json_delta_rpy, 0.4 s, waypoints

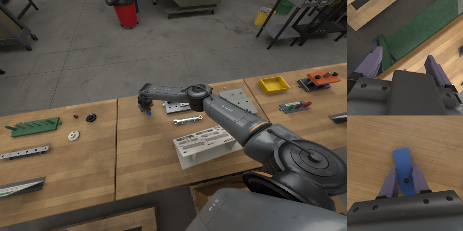R 683 -181 19, 37 -4 -93, -12 -99 0, 32. L 314 474 120, 27 22 -94, 91 28 32, 94. Base. Head -41 63. Camera 207 -42 778, 34 -30 -89, -66 -75 0

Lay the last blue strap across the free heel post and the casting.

{"right": {"position": {"x": -5.9, "y": -12.5, "z": 59.4}, "rotation": {"roll": 0.7, "pitch": 0.7, "yaw": -3.6}, "grip": 0.22}, "head": {"pan": 0.1, "tilt": 0.0}}
